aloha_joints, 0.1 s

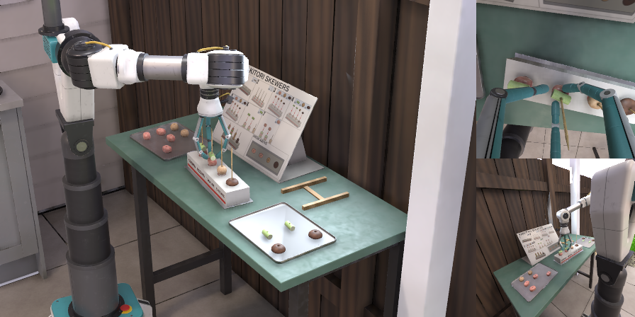R joints 96 42 -113 113 -93 70 -6, 409 -111 89, 0 0 -100, -23 -97 0, 28, tips 0 -20 199, 18 10 200, -18 10 199. Torso joints 472. Base. Camera -357 -2137 1156, 35 82 -45, 92 -40 -1
[1.680, 0.727, -1.977, 1.968, -1.631, 1.230, -0.102, 0.16, 0.000, -0.020, 0.199, 0.018, 0.010, 0.200, -0.018, 0.010, 0.199, 0.472, 0.000, 0.000, 0.000]

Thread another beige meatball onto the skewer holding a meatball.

[1.695, 0.734, -1.968, 1.976, -1.615, 1.244, -0.106, 0.16, 0.000, -0.021, 0.199, 0.018, 0.010, 0.200, -0.019, 0.011, 0.199, 0.472, 0.000, 0.000, 0.000]
